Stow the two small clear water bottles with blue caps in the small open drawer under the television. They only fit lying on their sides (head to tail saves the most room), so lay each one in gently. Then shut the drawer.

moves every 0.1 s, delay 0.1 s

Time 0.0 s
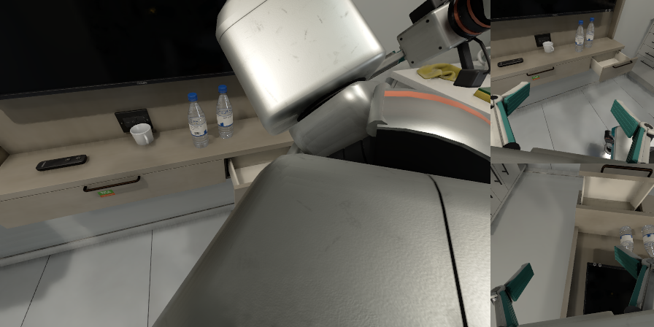C544 R571541367489568572413529459144e502489355 L412564255515546587595517475144e392594140

hold
R499503500e501510507 L500505500e496496492
R498510501499500499500e503525518 L499514501499500499500e490493483
R497519502e505537526 L498524501e485494478
R498524502e509538526 L497528502499500498500e481493476
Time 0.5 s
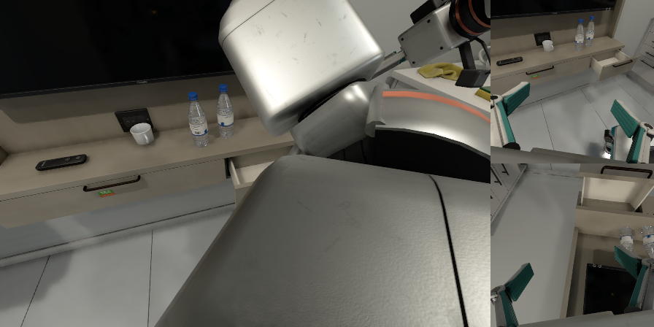C544 R571541367489569572413529459144e503491356 L413565255515547587595516475144e392592137

R500522500e513530521 L497530501499501497500e484501482
R503514498501500501500e515517514 L498521501e490504490
R504506498e512507507
R503502499501500501500e507501503
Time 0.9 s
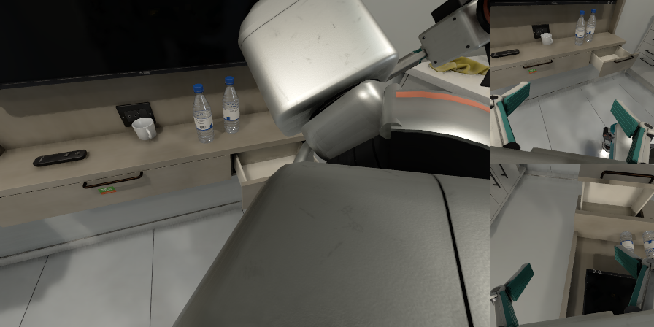C544 R578540363489569572413529459144e513494360 L418567252517547586596513474144e393583127

Re502500501 L500501500
hold
hold
hold
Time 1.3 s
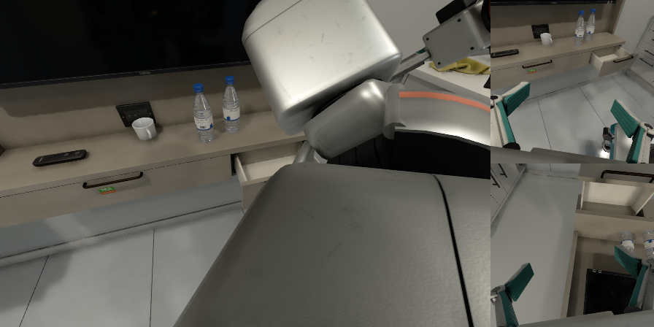C544 R578540363489568572413529459144e515494361 L418567252517547586596513474144e393584127

hold
R499500501500498499500
R497502502500495498500
R495504504501490495500
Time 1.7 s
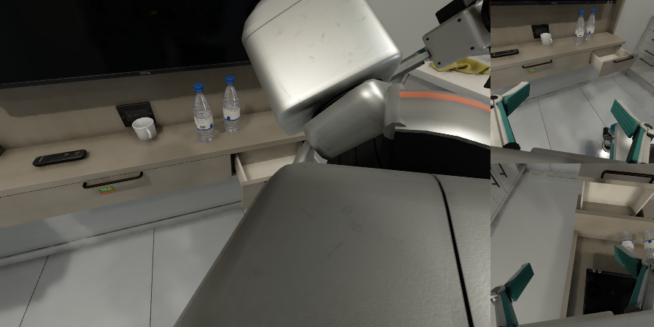C544 R578540363489568572413529459144e514494361 L418567252517547586596513474144e393584127

R492507506501485492500
R489509507502480489500
R485512509503475487500
R482513511505470485500
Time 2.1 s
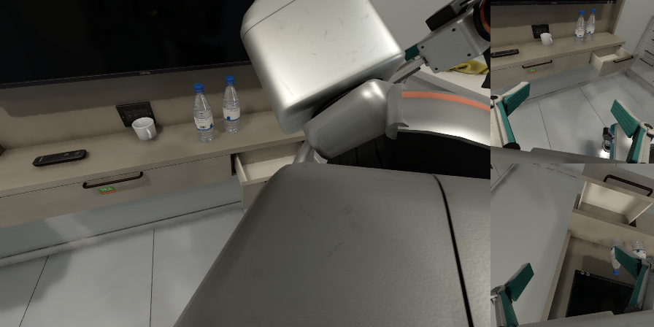C544 R575543365482569570426538444144e514493360 L418567252517547586596513474144e393584127

R479515513507465482500
R477516514510461480500
R474517515512458478500
R471517516515455476500
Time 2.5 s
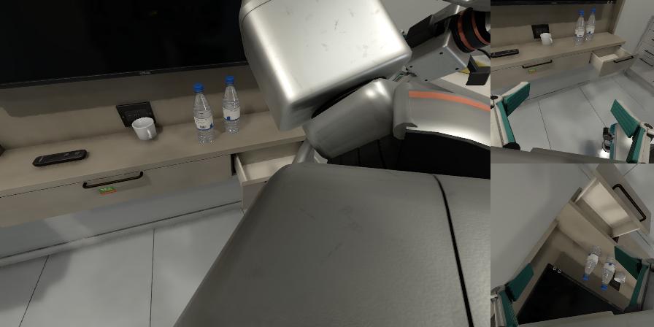C544 R568548370468568566464555425144e512489357 L418567252517547586596513474144e393584127

R468517518518454475500
R465517519521452474500
R463515520524451474500
R461514519527451474500
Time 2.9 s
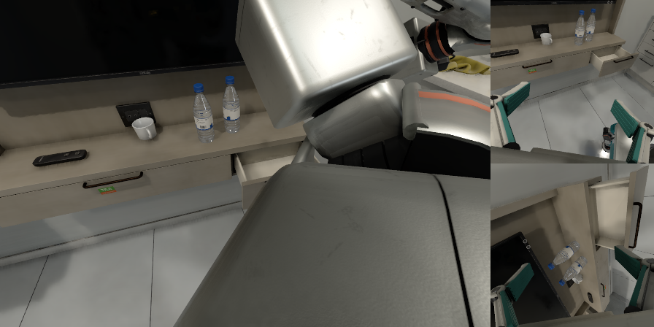C544 R557554376453567558524573436144e509485352 L418567252517547586596513474144e393584127

R459513520529452475500
R458512520531453476500
R457510520532455477500e492486481
R457508519532457478500e492486480
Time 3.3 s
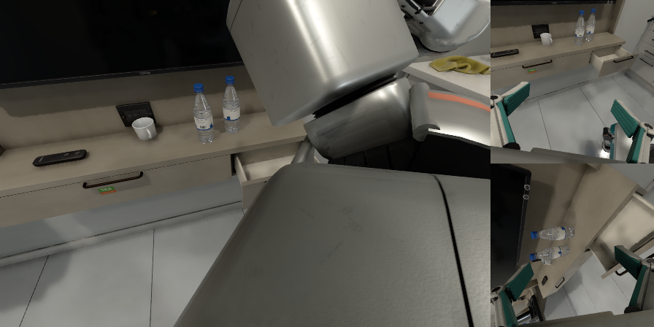C544 R543558383441564550569572490144e506480346 L418567252517547586596513474144e393584127

R457506517532460479500e492486479
R458504516532463480500e492488480
R459503515531466483500e493488481
R462501513529470485500e494491483
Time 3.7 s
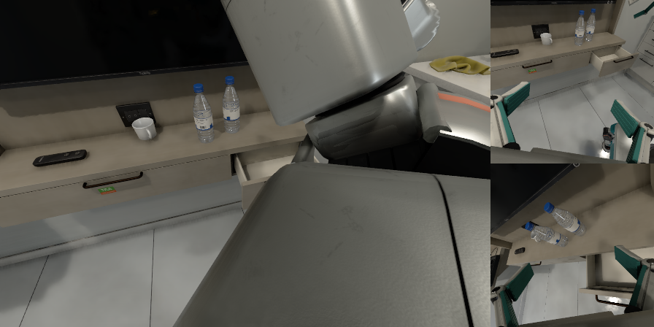C544 R529561389434562544575546548144e504476339 L418567252517547586596513474144e393584127

R465500511526473487500e495492485
R469499509523477488500e495493486
R473498508519481490500e496493487
R479498506516485492500e497495490
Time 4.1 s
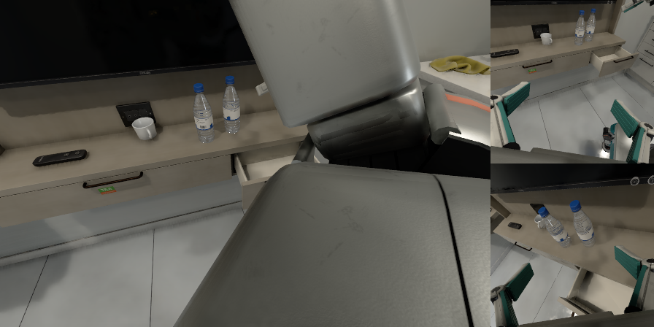C544 R517561393431560540559515579144e502473334 L418567252517547586596513474144e393584127

R484499504511489495500e498497493
R490500502507493497500e499497495
R495500501
hold
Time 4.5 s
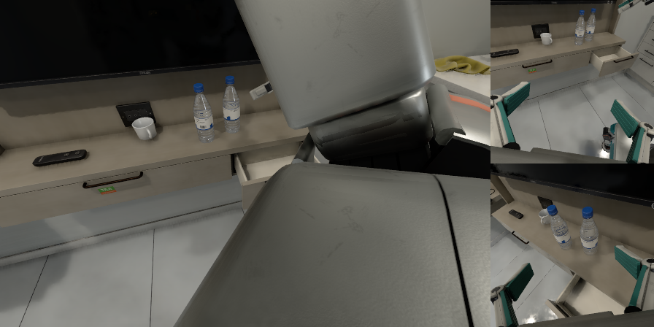C544 R512560394429559539549501587144e502471331 L418567252517547586596513474144e393584127

R500500500501500500500
hold
hold
hold
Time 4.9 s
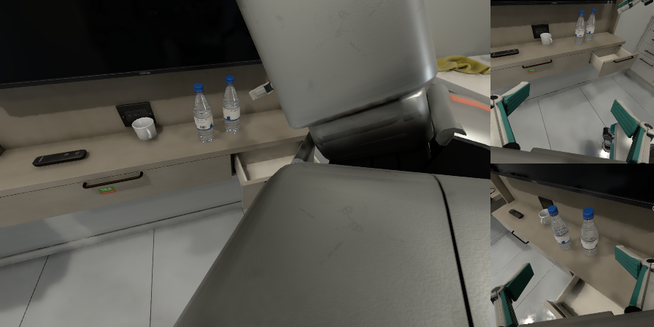C544 R511560395429559539549500587144e502471331 L418567252517547586596513474144e393584127

R496509514500500500489e487517515
R492519528500500500475e481530528
R488529541
R487531546500501500475
R489528542
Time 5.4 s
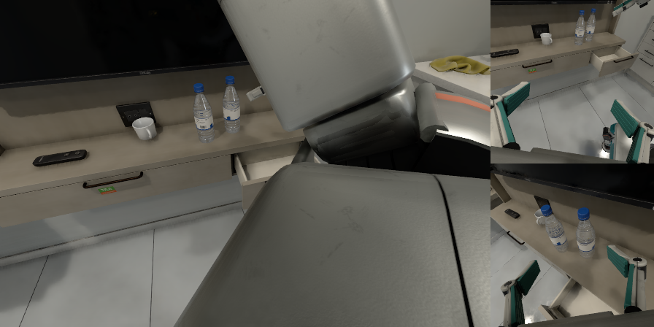C544 R509565402429559539548500588119e498479338 L418567252517547586596513474144e393584127

R490524535
R493517523
hold
hold
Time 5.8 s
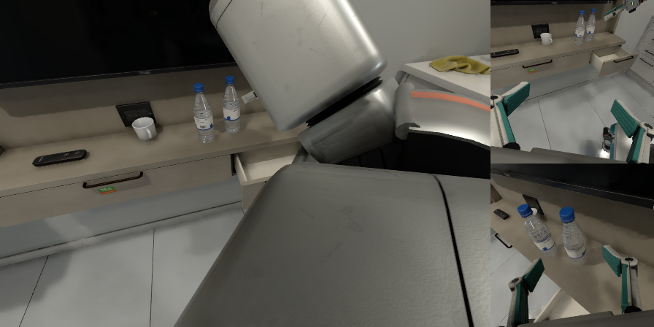C544 R506574414429559539549500587110e495489347 L418567252517547586596513474144e393584127

L500500499
hold
R500500501
R494505504
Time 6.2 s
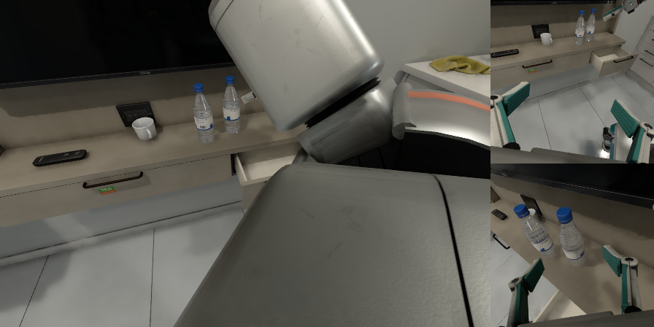C544 R506574415430559540549500587110e494490348 L418567252517547586596513474144e393584127

R484515509
R473527515
R466534519e478533507
R465536519500500500489e478534506
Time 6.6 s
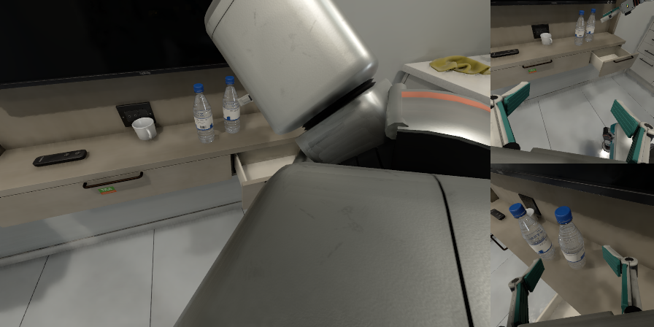C544 R501578418430559540549500587110e491495349 L418567252517547586596513474144e393584127

R467535518e481532505
R471532516500500500474e481531503
R474526513e484528502
R481518510e488519500
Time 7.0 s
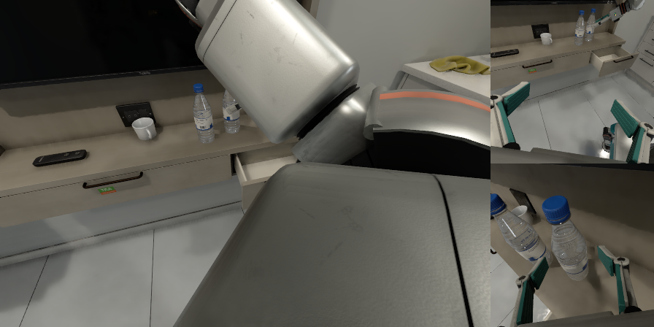C544 R491589424429559539549500587095e484506351 L418567252517547586596513474144e393584127

R489509505
hold
hold
R500501500500500500460
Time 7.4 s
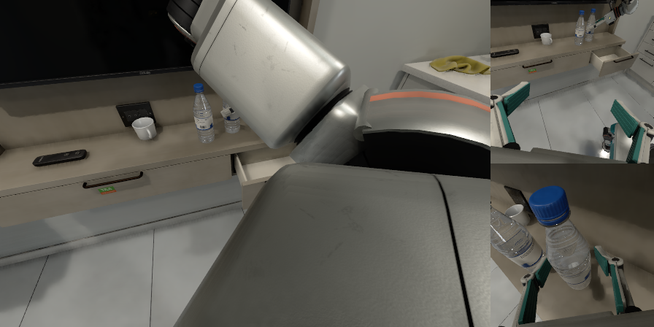C544 R485595427429559539549500587084e481510351 L418567252517547586596513474144e393584127

R500501500500500500460
R500500500500500500460
R500500500500500500460
R500500500500500500490
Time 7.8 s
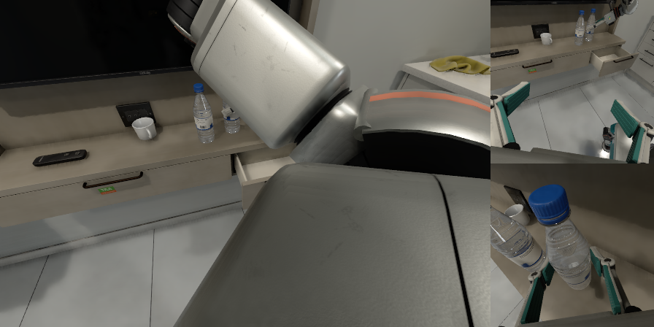C544 R485595427429559539549500587062e481511351 L418567252517547586596513474144e393584127

R501500500500500500490
R500500500500500500490
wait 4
R504492493497503501500
R508486486493506501500
R511483479489511503500
R513485476486513504500
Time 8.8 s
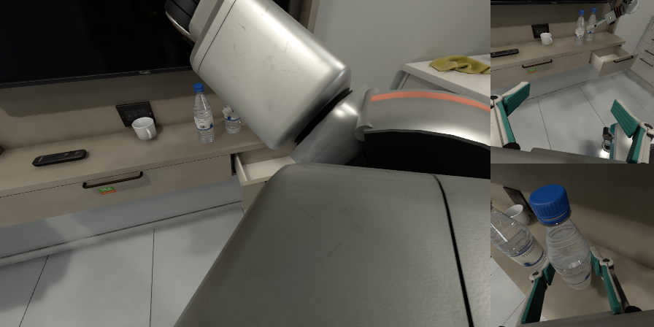C544 R487594425430560539551503586062e481509349 L418567251517547586596513474144e393584126

R516489474484515504500
R517490475483515504500
R518488475482515504500
R518488475482515505500
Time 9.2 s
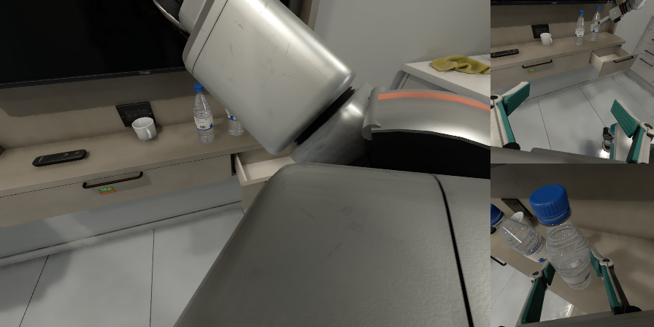C544 R491590417434563540563518576062e478504344 L418567252517547586596513474144e393584127

R518488476483516505500e502485490
R518488477483516505500e504484491
R518487477483516504500
R519487477483515504500
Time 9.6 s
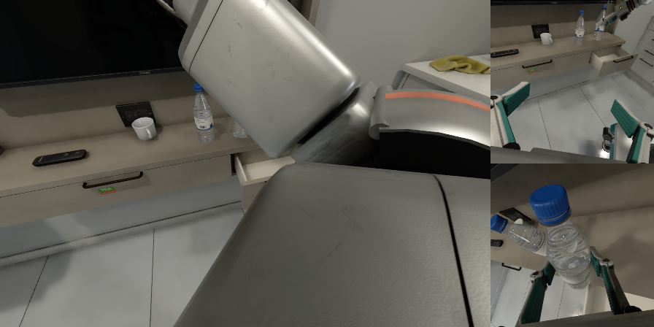C544 R497586408438569538575537555062e478499341 L418567252517547586596513474144e393584127

R519488477483515504500
R519487477483515504500
R519487477482515505500
R519487476482516505500
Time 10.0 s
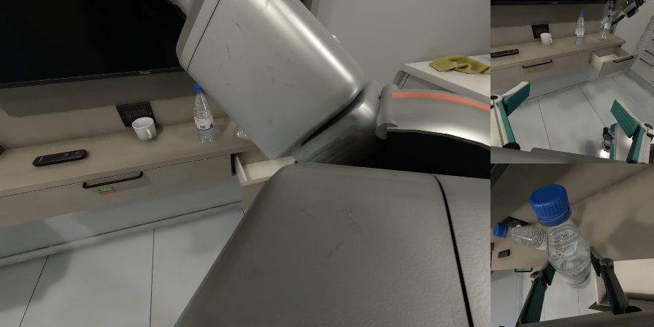C544 R504582400441573535581550532062e479495338 L418567252517547586596513474144e393584127

R519488477482516504500
R518489478483516504500e506490496
R518492479483515504500e508490499
R517497482483515505500e509493504
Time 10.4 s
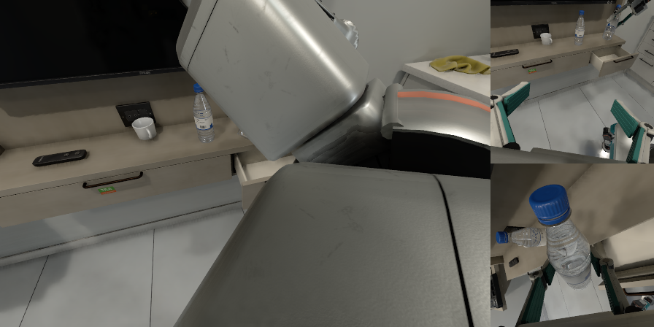C544 R510578392443577530581558505062e480491336 L418567252517547586596513474144e393584127

R516503485483515505500e508501510
R513509488482515504500e507506513
R511515492482515504500e504511516
R510520495482516504500e504517520
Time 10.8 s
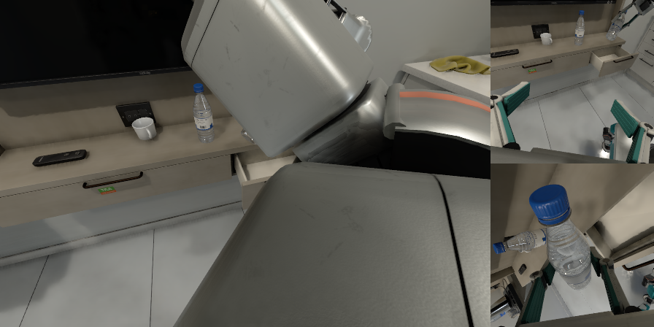C544 R515579387444579524576561478062e483491339 L418567252517547586596513474144e393584127

R509525497483516504500e505523523
R509528498483516504500e505524524
R508529499483515504500e506525524
R508529499483515504500e507527524
